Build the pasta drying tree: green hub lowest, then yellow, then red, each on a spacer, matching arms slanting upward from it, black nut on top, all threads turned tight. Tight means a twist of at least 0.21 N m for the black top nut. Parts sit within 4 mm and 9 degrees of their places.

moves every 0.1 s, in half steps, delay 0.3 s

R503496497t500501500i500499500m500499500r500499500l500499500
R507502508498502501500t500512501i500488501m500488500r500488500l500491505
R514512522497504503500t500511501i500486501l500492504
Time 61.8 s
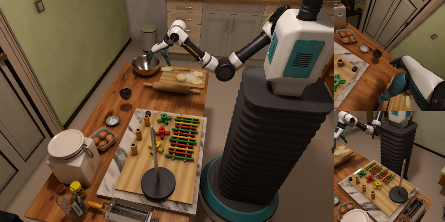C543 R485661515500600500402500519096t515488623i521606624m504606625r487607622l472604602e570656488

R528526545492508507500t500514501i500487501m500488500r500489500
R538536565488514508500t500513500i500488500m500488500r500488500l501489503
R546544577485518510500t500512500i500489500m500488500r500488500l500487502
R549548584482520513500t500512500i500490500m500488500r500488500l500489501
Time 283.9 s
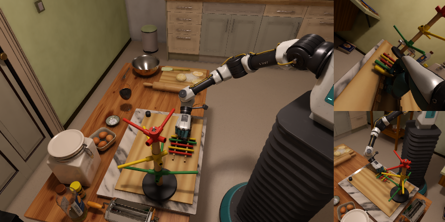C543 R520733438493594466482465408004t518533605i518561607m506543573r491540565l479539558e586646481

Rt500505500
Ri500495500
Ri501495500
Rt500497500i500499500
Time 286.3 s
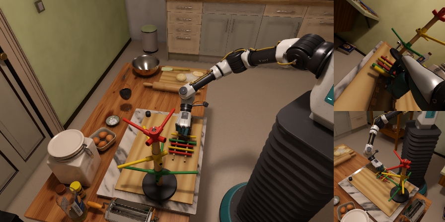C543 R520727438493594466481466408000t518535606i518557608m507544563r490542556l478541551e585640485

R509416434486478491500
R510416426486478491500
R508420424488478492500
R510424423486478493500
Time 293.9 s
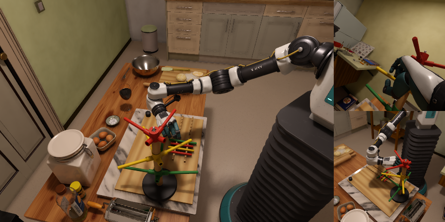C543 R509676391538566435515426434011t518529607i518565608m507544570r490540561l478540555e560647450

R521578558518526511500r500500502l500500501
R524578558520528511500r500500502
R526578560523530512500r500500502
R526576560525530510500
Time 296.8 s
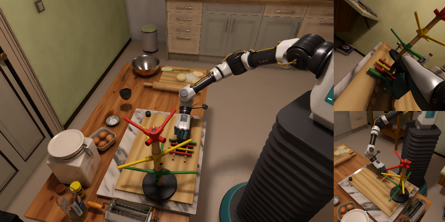C543 R518728432494594466481465408010t518529606i518564608m507544574r490540566l478539559e585643483

Rt500498501i500501501
hold
hold
Ri500501501
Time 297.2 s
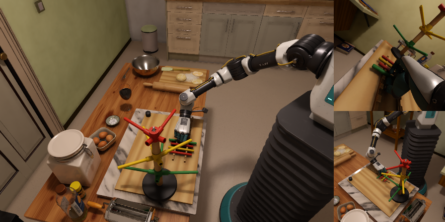C543 R518733432493594466481466408004t518533605i518561606m506544573r490540565l479539559e586648479

Rt500505500i500496501
hold
Ri500495500
Ri501494500
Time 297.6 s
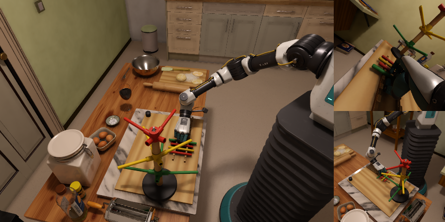C543 R518733432493594466481466408007t518531606i518563608m506544574r490540566l479539560e586648479

Rt500498500i500498499
Rt500500498i501497497m500500499r500500499l500500499
Rt500504497i501495496m500500497r500500497l501500497
Rt501506497
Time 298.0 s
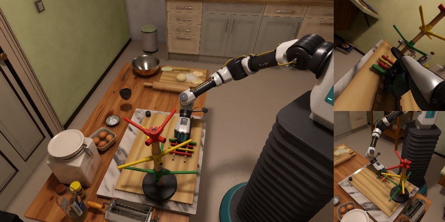C543 R518733432493594467481466408001t518535607i518558609m506544574r490540566l479539560e586648479

Rt501506497i501495498m500500497r500500497l501501497
R502488499t501506498i501494498m500500497r500500497l501500497
R502482499m500500497l500500498
R500478497t500506498m500500497r500500497l500500498
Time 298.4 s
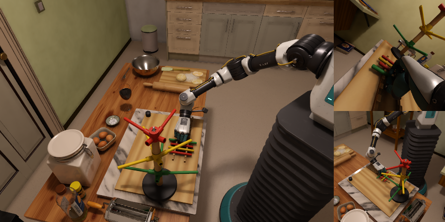C543 R518733432493594467481466408001t518535605i519557607m506544571r490540563l479539557e586648479

R502480496t500507497i501493497m500500497l500500498
Rm500500497r500501497l500501498
R502492499
Rt501507497m500500497r500501498l500501498
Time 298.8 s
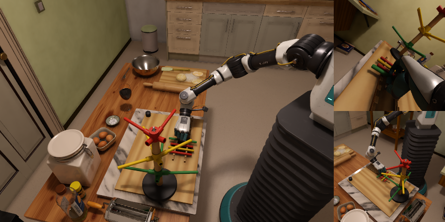C543 R518730432493594467481466408000t518535606i519556608m507544568r490540560l479540554e586646481

hold
hold
R503480497499498498500t501506498m500501499r499501499l500501499
R506460492500496497500
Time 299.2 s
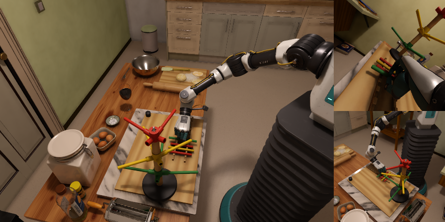C543 R518729432493594467481466408000t517535606i519556608m507544564r490541557l478541552e586644482

R523448478502492496500i501494497r500502499
R543446458503490492500t501505498
R558444439503488492500i501495497r500501500
R565444425503488492500t501506497
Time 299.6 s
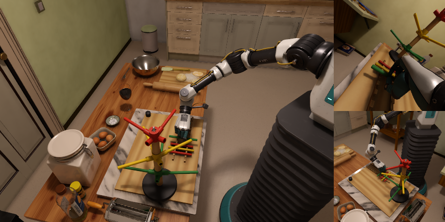C543 R519725431494594467482466408000t518535606i519556608m507545563r490542556l478542551e585641484

R564446418505490490500
R559446412505490490500
R549448413503492492500
R542452414503496492500t501505498
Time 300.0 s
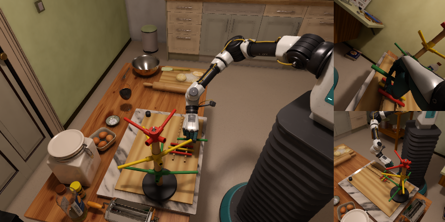C543 R531714418503595469488469406001t518535606i518556608m507545563r490543556l478542551e583628490

R535456412503498492500
R526456408505500493500
R516454399505504493500
R503454394505510496500
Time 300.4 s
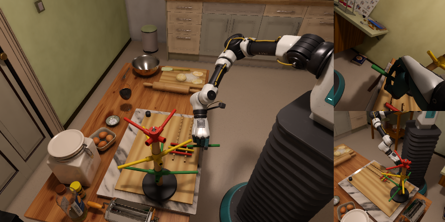C543 R541704401510596472491473404001t518535606i518556608m507545563r490543556l478542551e582626491

R488458391505514496500
R478464395505516496500
R463472397506522498500
R450478400504528499500
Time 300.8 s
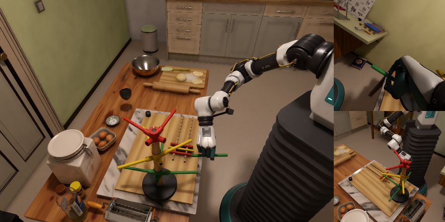C543 R544695381513596474486476404001t518535606i519556608m507545563r490543556l478542551e592653478

R439482405503534500500
R430490413504538502500
R421498421503542503500
R417506429501546504500
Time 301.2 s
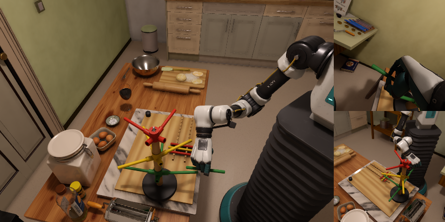C543 R535690360511596475470479407001t518535606i519556608m507545563r490543556l478542551e596675442

R411514437501552507500
R407520445501558507500
R412526457499560508500
R415530466498560510500
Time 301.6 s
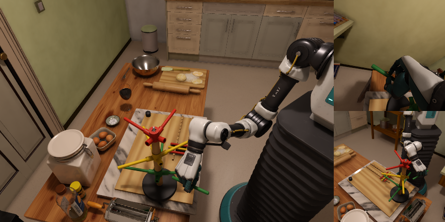C543 R517690344503597474443480420001t518535606i519556608m507545563r490543556l478542551e595676413

R425532478498558510500
R434530485498556510500
R448528495495552510500
R460526500495548510500
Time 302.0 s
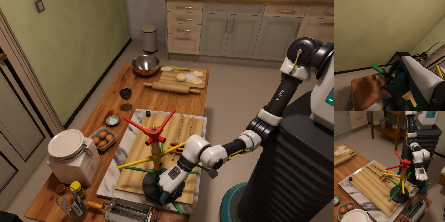C543 R498695335488596475416477450001t518535606i519556608m507545563r490543556l478542551e594671396

R468524506497542508500
R475522511497540508500
R480518517495540507500
R487516522495538507500
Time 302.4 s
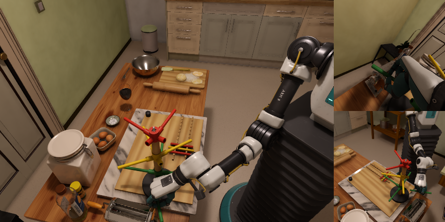C543 R488701333476595479405472483001t518535606i519556608m507545563r490543556l478542551e591667389

R493508522497532505500
R500502518497522503500
R502498511497514503500
R504500507
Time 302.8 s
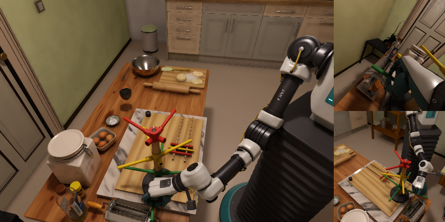C543 R483705337467593484406468510001t518535606i519556608m507545563r490543556l478542551e589665387

hold
hold
hold
R502496499502500499500
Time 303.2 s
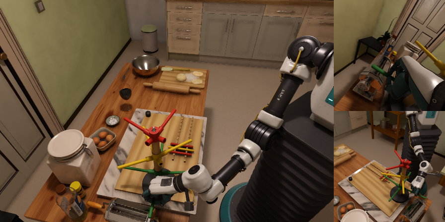C543 R483706339464592486407467518001t518535606i519556608m507545563r490543556l478542551e589665387

hold
hold
hold
hold
hold
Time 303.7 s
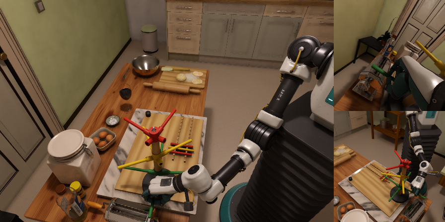C543 R483706339465593486407467518001t518535606i519556608m507545563r490543556l478542551e589665387

R506496500
hold
R504496502
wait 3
R503498503501496502500
R502498506503492503500
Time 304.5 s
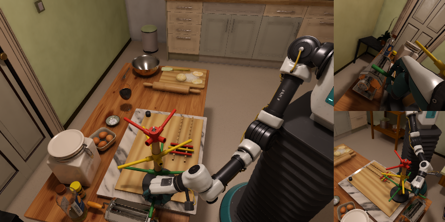C543 R483706340465593486407468518001t518535606i519556608m507545563r490543556l478542551e589665387

R502498509501492502500
R502498509
R504500510
R504498510
R504496510
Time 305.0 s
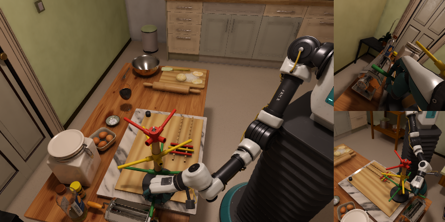C543 R483706341465592486407466514001t518535606i519556608m507545563r490543556l478542551e590666388

R504498510
hold
hold
hold
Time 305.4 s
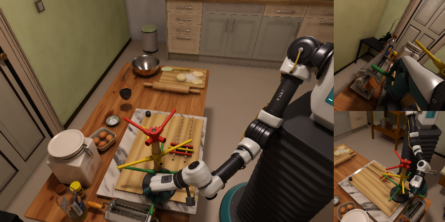C543 R483706342465592485407467514001t519535606i519556608m507545563r490543556l478542551e591667390

Rt500510496i502491495m500500501r500500501l501500501
R502498506500500503500t500515492i503486491
R502498511502504511500t500516491i503484490
R504500517504508523500t501517490i503484489r500500499
R507502518505508533500m500500499
R507504518503508540500l500500499
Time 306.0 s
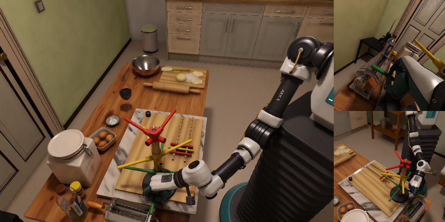C543 R483706343464592485407466514000t519536606i519556608m507545563r490543557l479542551e591668391

R507506518503508543500i503484489
R506504516503508543500
R506504516503506537500
R506504513502504527500
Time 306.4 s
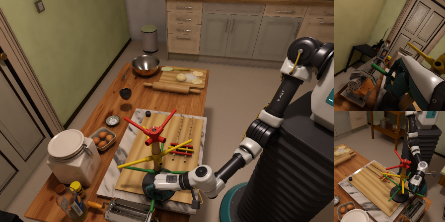C543 R483706345445583490417447517000t520536606i519556608m507545563r490543556l479542551e593670394

R503502513500500500500
R500500516498496473500
R502498517496492459500
R502498514496492456500
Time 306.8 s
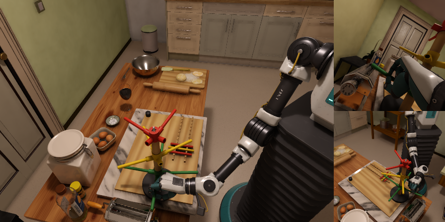C543 R483706347426567495434428519000t519536606i519556608m507545563r490543556l478542551e592671397

R504500505498494470500
R503498495
R502498493
R502496496500500497500
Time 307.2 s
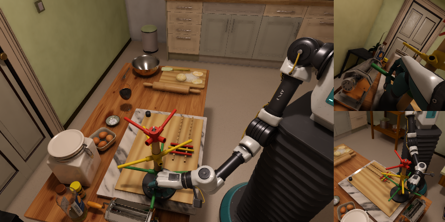C543 R483707349444582490418446517000t520536606i519556608m507545563r490543556l478542551e594672397

R503496497
R503496497500500500500t499516491
hold
hold
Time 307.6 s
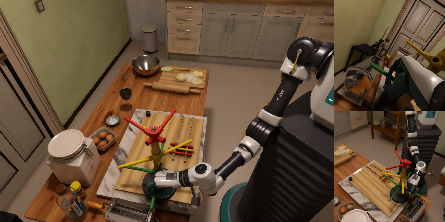C543 R483707348449585489414451517000t520536606i519556608m507545563r490543556l478542551e594671395

R503496500
Rt500510495i502489494
R503496500498498501500t500502499i500498499
R503494500496498501500t500498500i500502500
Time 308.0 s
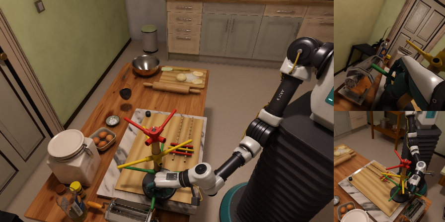C543 R483707348449585489414451517000t519536606i519556608m507545563r490543556l478542551e594671395

R504494499t500496500i499504500
R507488499t500493500i499508499m500499502r500499501l500499501
R515476495t499492501i499508499m500499506r500499502
R519468494497498503500t499497500i499505499m500498507r500498506l500499504
R519474497485496507500m500499507r500499504l500499503
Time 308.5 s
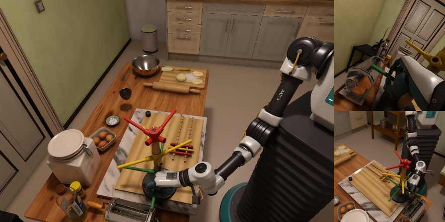C543 R483707348449585487414451517003t519534606i519559609m507545563r490543556l478542551e594671396

R519482507472494514500m500500506r500497504l501499506
R524486519459490517500i500499500r500498503
R532488528451488516500r500499503l501499504
R540488540448488511500l500500502
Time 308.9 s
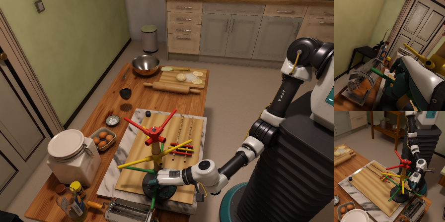C543 R486702347447583483415450518011t518528606i517566607m507543570r490541561l478540554e598673396

R546488550450488504500r500501501
R554490562452490497500r500501501l500500501
R559492571457492490500r500501501
R554492572463494485500r500500501
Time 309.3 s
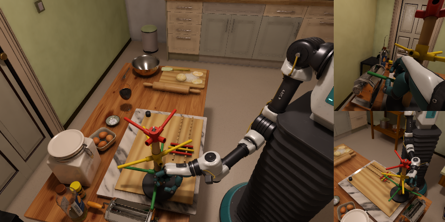C543 R492700352442567455419449528010t518529606i518565607m507543574r490539564l479539559e605678411

R548492570471498482500
R541494565479500481500
R539496564483502478500
R538498568486506472500
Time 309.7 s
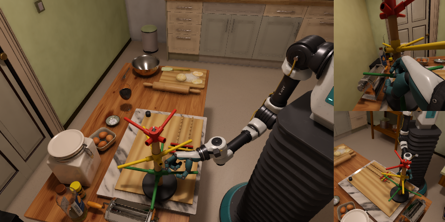C543 R503698365449553432414464537010t518529606i518565607m507543574r490540565l479539560e616681430

R541500575490510467500
R542502588492516460500
R543504595495520454500
R537506595496526450500
